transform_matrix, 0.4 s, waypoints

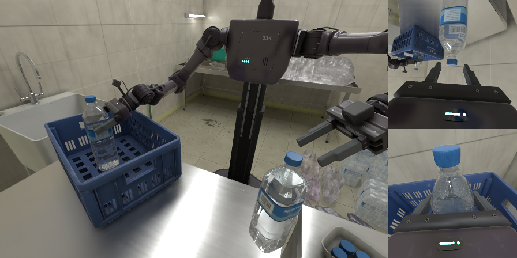R 683 -453 205, 83 -44 -34, -46 -89 0, 97. L 699 205 307, 43 -71 -56, 86 51 0, 56. Camera 1083 103 533, -80 -34 -50, -40 92 1
right matrix: 0.302 -0.464 0.833 0.683 -0.158 -0.886 -0.437 -0.453 0.940 0.000 -0.341 0.205; gripper: 0.097
left matrix: -0.283 0.859 0.427 0.699 0.479 0.513 -0.713 0.205 -0.831 0.002 -0.556 0.307; gripper: 0.056

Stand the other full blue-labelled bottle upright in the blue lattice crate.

right matrix: 0.300 -0.465 0.833 0.682 -0.159 -0.885 -0.437 -0.454 0.941 -0.001 -0.339 0.205; gripper: 0.110
left matrix: -0.284 0.858 0.429 0.713 0.478 0.514 -0.712 0.179 -0.831 0.003 -0.556 0.289
